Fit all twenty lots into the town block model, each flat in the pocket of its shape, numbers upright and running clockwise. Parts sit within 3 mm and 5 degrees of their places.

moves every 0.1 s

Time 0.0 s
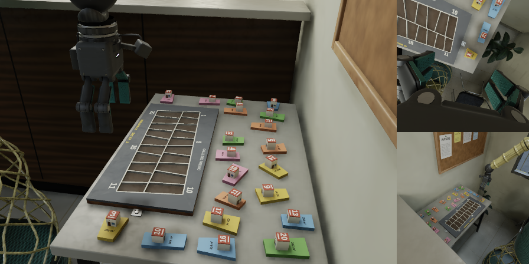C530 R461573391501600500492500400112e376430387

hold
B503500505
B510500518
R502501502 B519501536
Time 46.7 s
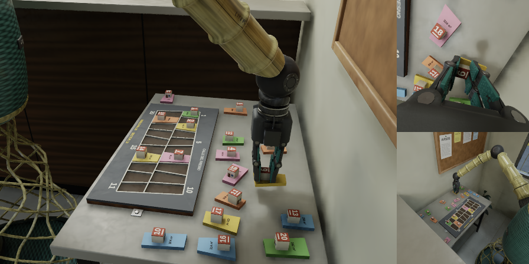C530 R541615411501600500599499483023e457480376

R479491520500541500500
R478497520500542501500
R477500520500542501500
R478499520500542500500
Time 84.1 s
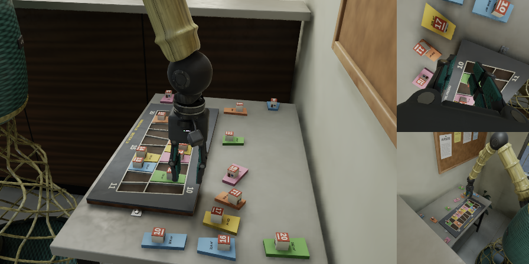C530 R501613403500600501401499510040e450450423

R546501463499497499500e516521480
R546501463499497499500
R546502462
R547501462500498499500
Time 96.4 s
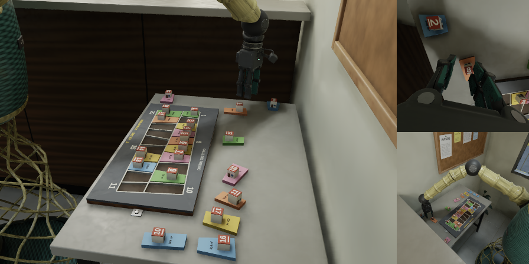C530 R550614527499600499447499415040e473491463

R554502512501476499500
R547501512501478499500
R533501509501484498500
R518501506501491499500
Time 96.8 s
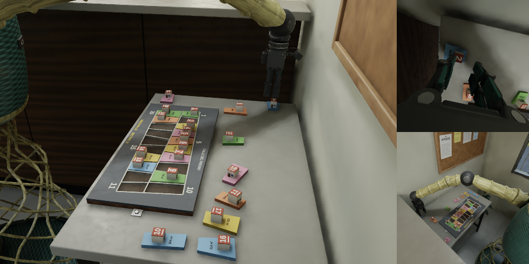C530 R570615530499600500476499403040e478512468

R507499503500496499500
hold
hold
hold
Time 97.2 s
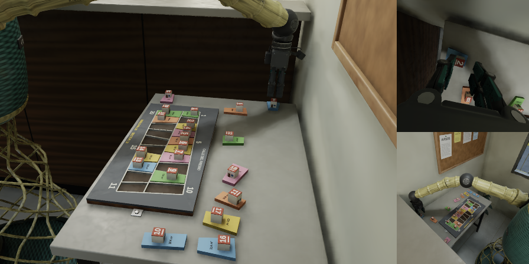C530 R572614531500600500480499402040e478515469

hold
hold
R501503503
R502506506
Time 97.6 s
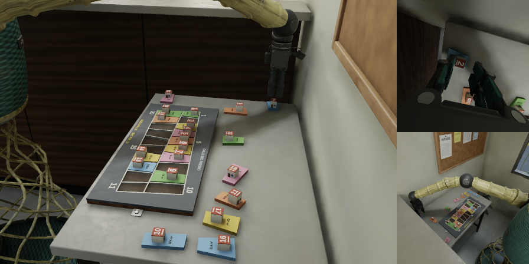C530 R572615532500600500479500402040e478515470

R502513506501501500500
R501518504
R500521501
R500519500
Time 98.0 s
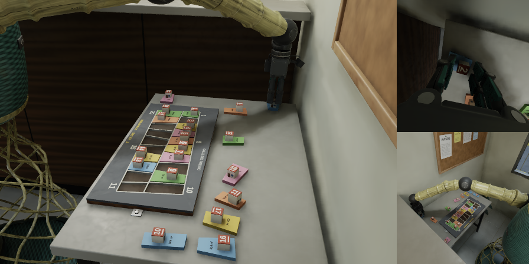C530 R573623533500600500479500402040e479522472

R500514500
R500508500
hold
hold
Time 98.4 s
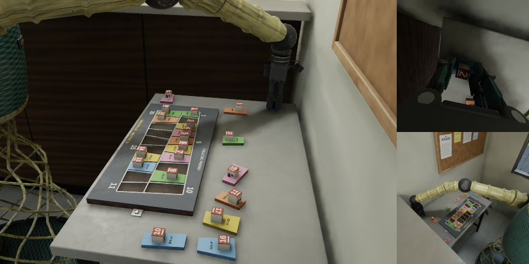C530 R573626533500600501479501402040e479525472

R499500501499500500460
hold
R500500501500500500500
R500500500
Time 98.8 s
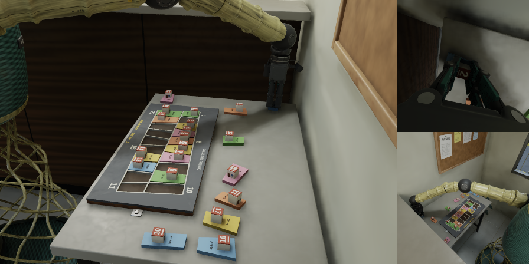C530 R573626533500600500479500402023e479525473

hold
hold
hold
R500494500
R498486499500499500500
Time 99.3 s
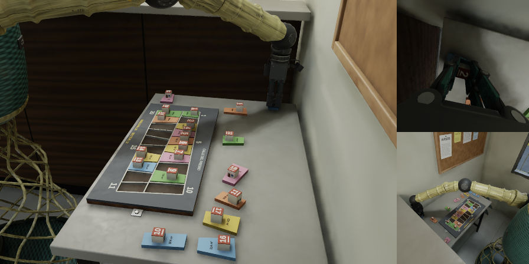C530 R573625533500600500479500402023e479524473

R490475496500494500500e499469486
R480469491500487500500e498454476
R466474484500479500500e497446466
R454484479501472501500
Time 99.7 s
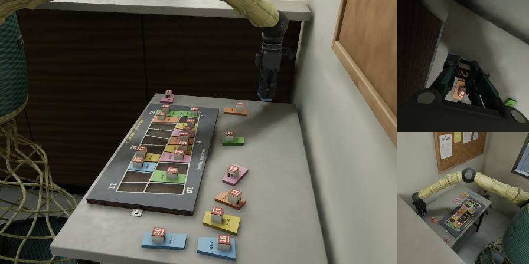C530 R561614528501600500503500400023e478506463

R448492476500468501500
R445497475500465501500
R443499475500464502500e492468459
R443499474500465502500e492474458
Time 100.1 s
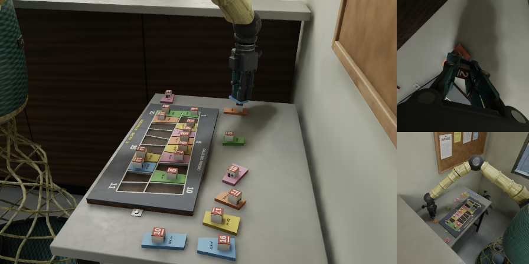C530 R540613519501600500547500412023e474487445

R443499474500465501500e491477460
R443499474500464501500e490479462
R443500474499464501500e490482464
R444500474499465501500e491486465
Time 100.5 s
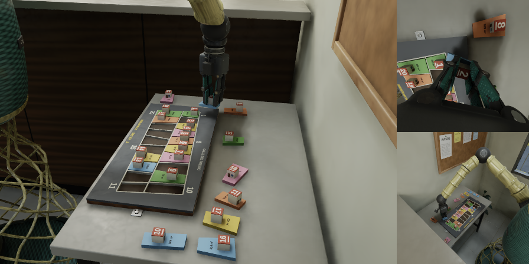C530 R515613507501600500586499449023e470476429

R451502478500469501500
R461505482500475501500
R476513489499485501500
R490519496499494501500
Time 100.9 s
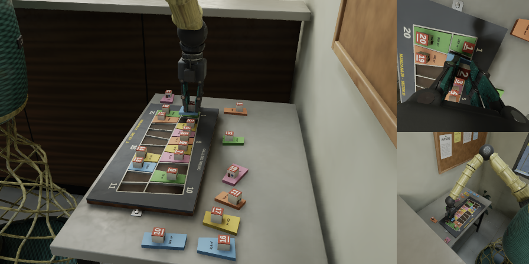C530 R498617499500600500599500484023e467473421

R498518499
R500512500e505509501
R500506500e503506499
hold
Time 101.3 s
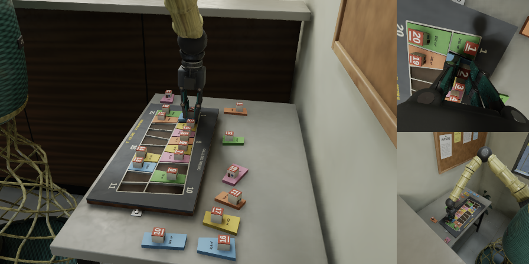C530 R498621498500600500599500484023e469477422

hold
hold
hold
R499501500
R499503501500499500500
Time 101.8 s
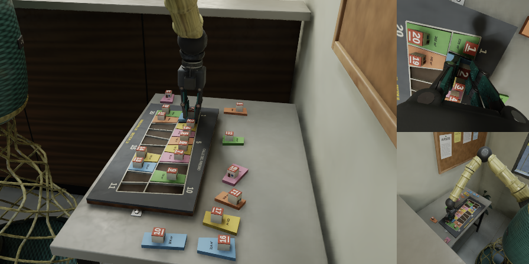C530 R498622499500600500599500484023e470477422

R499506501
R500507500
R500506500
R500504500
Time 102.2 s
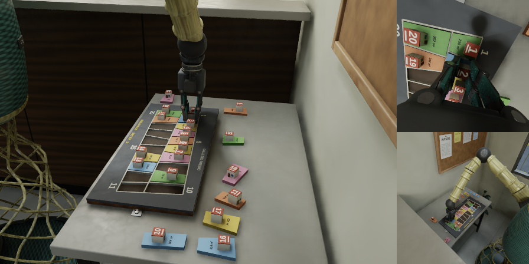C530 R498624499500600500599500485023e470478423

R499502500
hold
hold
R500502500500500501517
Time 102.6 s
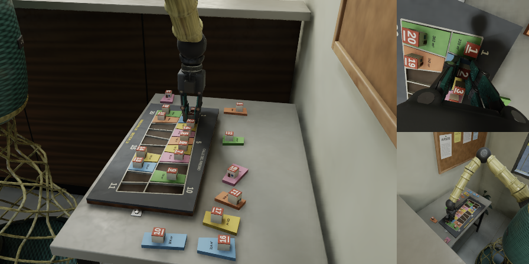C530 R498624499500600500599500485023e470478424

hold
hold
hold
hold
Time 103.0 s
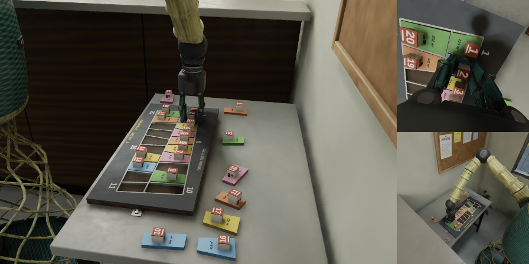C530 R498625499499600500599500485040e471479423

R499499501
hold
hold
hold
R500493500
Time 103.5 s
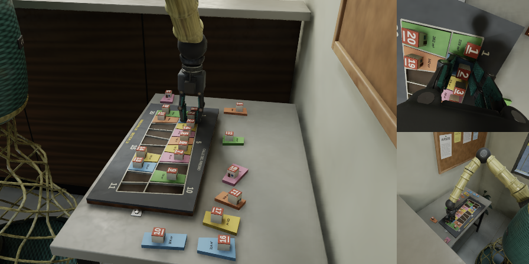C530 R498625499499600500599501485040e471479423

R501486500
R504477502
R510472506e494491491
R523478514500499500500e501502497
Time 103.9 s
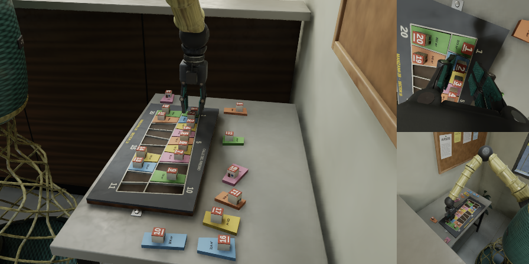C530 R499617499500600500599500485040e468475420

R535490520500498500500e508513507
R542499524500498500500e512520515
R544501525500498500500e513523519
R544502525500498499500e513525521
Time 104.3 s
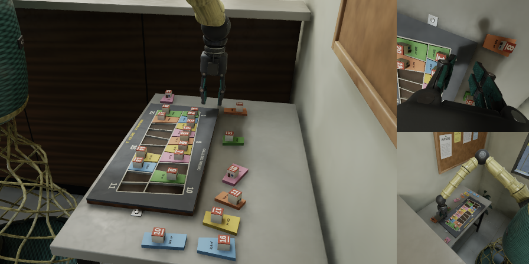C530 R517613510499600500599501488040e473483426

R544502525500498499500
R543503524500497499500
R539503522
R527502516501499499500
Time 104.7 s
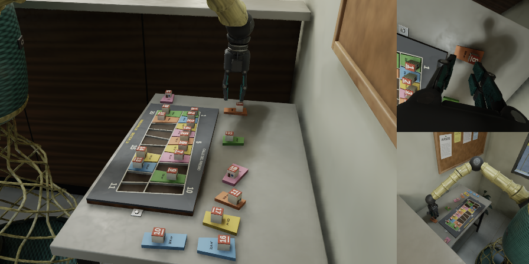C530 R536614520499600499600501491040e478494437

R515501509
R506500502
hold
hold
